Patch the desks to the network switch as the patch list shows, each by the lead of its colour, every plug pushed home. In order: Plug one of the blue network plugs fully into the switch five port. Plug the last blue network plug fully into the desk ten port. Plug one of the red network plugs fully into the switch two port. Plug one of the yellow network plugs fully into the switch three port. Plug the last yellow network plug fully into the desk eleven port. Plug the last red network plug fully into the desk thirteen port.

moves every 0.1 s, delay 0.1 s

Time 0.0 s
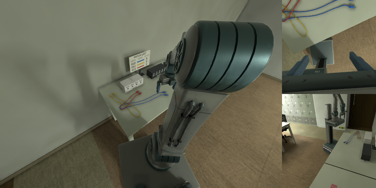C549 R543618361500600500596500528110e527518285

hold
B498500497
B494500489
B487500477
B481501464
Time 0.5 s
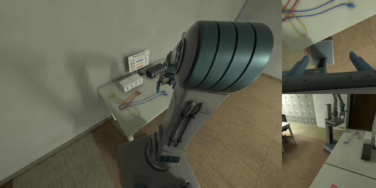C549 R543619361500600500596500528110e527518285

R501500499 B475501452
R501500499 B470502443
B465502437
R501499499 B461502431
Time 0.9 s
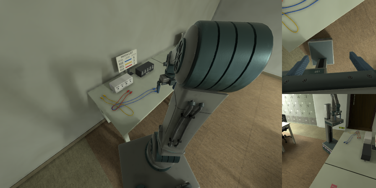C549 R543619361500600500596500528110e526518286

B458503426
B456503420
B455504418
B455504419
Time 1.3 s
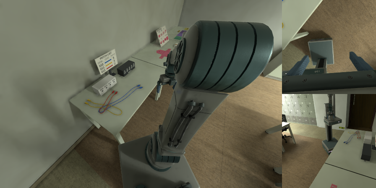C549 R543619361500600500596500528110e526518287

R500500500 B456504420
B458503425
B461503431
B464503437
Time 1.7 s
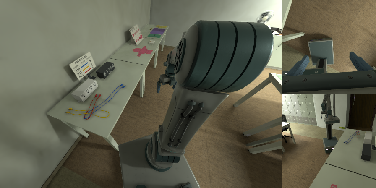C549 R543619361500600500596500528110e526518287

B469502444
B474502454
B479501464
R499500500 B485501474
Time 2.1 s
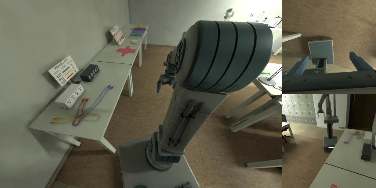C549 R543618361500600500596500528110e527518286

R499500500 B492501486
R498500501 B500501493
B509501492
B519501484
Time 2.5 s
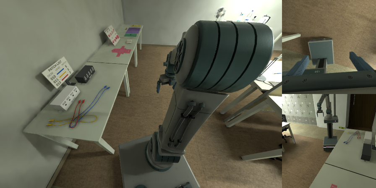C549 R543618361500600500596500528110e527518285

B530500472
B540499462
R501501501 B548498455
B555498452
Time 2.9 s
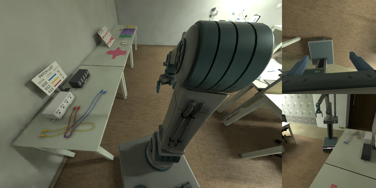C549 R543618361500600500596500528110e528518283

B562497447
B567496444
B569496441
B570495443
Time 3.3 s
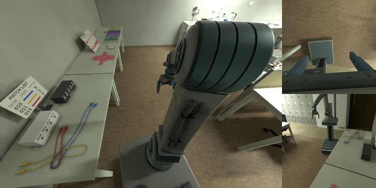C549 R543619361500600500596500528110e528518281

B570495444
B568495446
B564496451
B559496456
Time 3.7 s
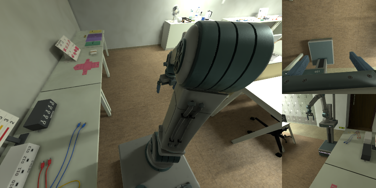C549 R543619361500600500596500528110e528518281

B552497462
B544497469
B534498477
R500499499 B524498485
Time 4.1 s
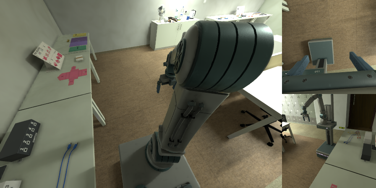C549 R543619361500600500596500528110e528518283

B513499493
hold
hold
R500500499
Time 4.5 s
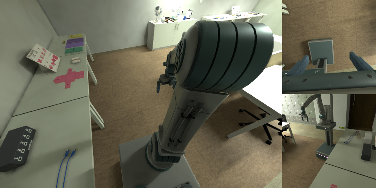C549 R543618361500600500596500528110e527518285

hold
hold
hold
hold
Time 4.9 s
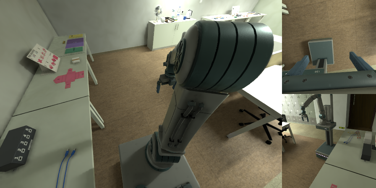C549 R543619361500600500596500528110e527518285

hold
hold
B500500500
B501500503
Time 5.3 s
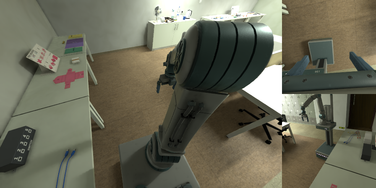C549 R543619361500600500596500528110e527518285

B503500509
B505500516
B507500524
R499500500 B509500531
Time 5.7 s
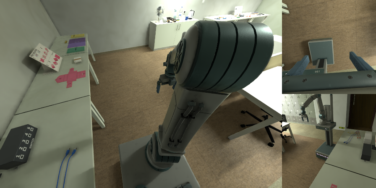C549 R543619361500600500596500528110e528518285

B511500538
B514501543
B516501549
B518501555
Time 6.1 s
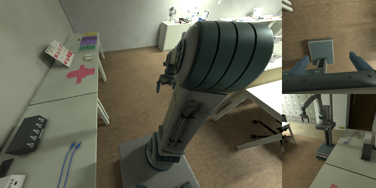C549 R543618361500600500596500528110e528518284

B519501561
B521502567
R499500500 B522502572
B524502576
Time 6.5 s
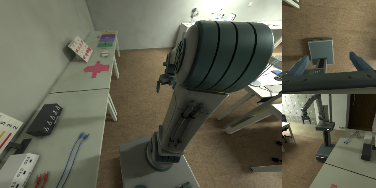C549 R543619361500600500596500528110e528518284

B525502579
B526503583
B527503586
B528503587
